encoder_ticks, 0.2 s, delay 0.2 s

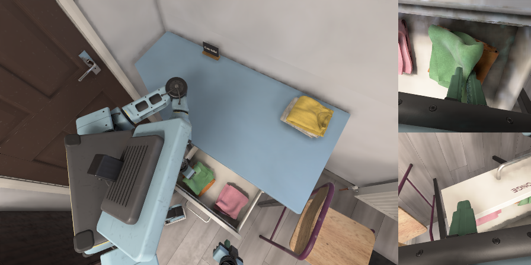R joints 95 96 -79 134 93 -56 5, 358 -341 798, 17 37 -91, -51 82 24, 0. L joints 123 17 -109 135 62 -71 150, 313 7 767, 15 -21 -97, -42 87 -25, 10. Torso joints 324. Base. Camera 385 -210 1746, 5 39 -92, 93 -36 -10
3133,3139,1150,3577,3106,1416,2107,0,3443,2241,805,3583,2755,1242,3753,10,324,0,0,2048

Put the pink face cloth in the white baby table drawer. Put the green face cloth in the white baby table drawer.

3132,3139,1150,3577,3107,1416,2107,0,3408,2269,767,3619,2666,1241,3780,8,324,0,0,2048
